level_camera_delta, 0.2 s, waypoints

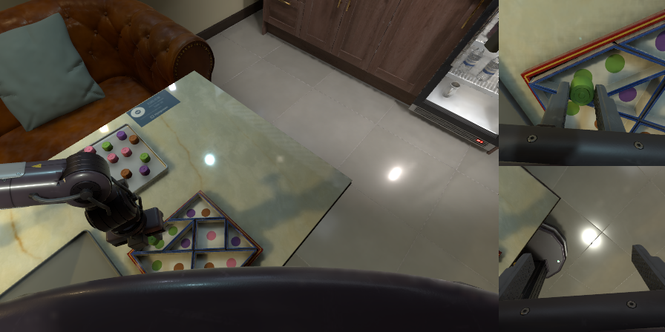R 427 210 345, 0 100 1, 100 0 3, 110. L -252 626 161, 0 100 0, 95 0 32, 27. Base. Camera 695, 0 86 52, 100 0 0

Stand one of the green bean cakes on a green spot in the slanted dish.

R500500500499500500500 L502514498500500500499 B500500500
